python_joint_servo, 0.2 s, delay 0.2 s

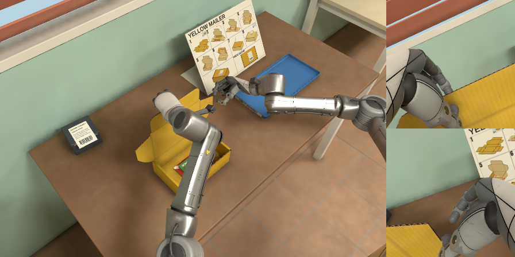R joints 63 58 -59 90 53 -34 102, 841 -209 958, 30 76 -58, 92 -38 -3, 10, tips 16 32 123, 18 69 124, 7 47 80, -11 43 72. L joints 76 29 -45 83 31 -69 63, 846 17 1072, 39 -26 -88, -91 1 -41, 4, tips 17 -34 122, 19 -61 124, 7 -47 78, -11 -43 71. Torso joints 586. Base. Camera 263 456 1901, 44 -42 -79, -69 -73 0
right.servo_j([1.107, 1.014, -1.024, 1.578, 0.931, -0.593, 1.772])
right.gripper.move(0.010)
right.move_thumb(0.016, 0.032, 0.123)
right.move_index(0.018, 0.069, 0.124)
right.move_middle(0.007, 0.047, 0.080)
right.move_ring(-0.011, 0.043, 0.072)
left.servo_j([1.331, 0.509, -0.793, 1.452, 0.537, -1.200, 1.107])
left.gripper.move(0.004)
left.move_thumb(0.017, -0.034, 0.122)
left.move_index(0.019, -0.061, 0.124)
left.move_middle(0.007, -0.047, 0.078)
left.move_ring(-0.011, -0.043, 0.071)
torso.move(0.586)
base.move(0.000, 0.000, 0.000)

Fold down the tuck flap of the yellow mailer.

right.servo_j([1.108, 1.013, -1.025, 1.576, 0.933, -0.593, 1.770])
right.move_thumb(0.017, 0.032, 0.123)
right.move_middle(0.006, 0.047, 0.080)
left.servo_j([1.324, 0.507, -0.794, 1.449, 0.534, -1.193, 1.110])
left.gripper.move(0.000)
left.move_thumb(0.018, -0.047, 0.118)
left.move_index(0.021, -0.047, 0.117)
left.move_middle(0.007, -0.047, 0.077)
left.move_ring(-0.011, -0.044, 0.069)
